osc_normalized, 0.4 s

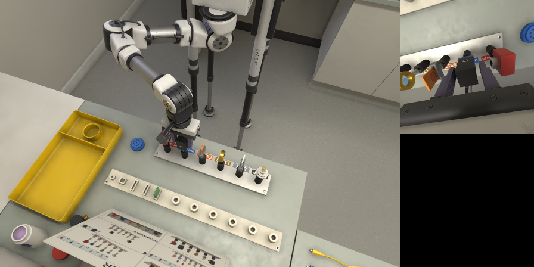R 663 27 125, 3 0 -100, 0 -100 0, 46. Base. Camera 1035 245 903, -47 -19 -86, -36 93 -1

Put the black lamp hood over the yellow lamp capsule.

[0.004, -0.001, 0.242, 0.000, 0.000, 0.000, 0.16, 0.000, 0.000, 0.000]
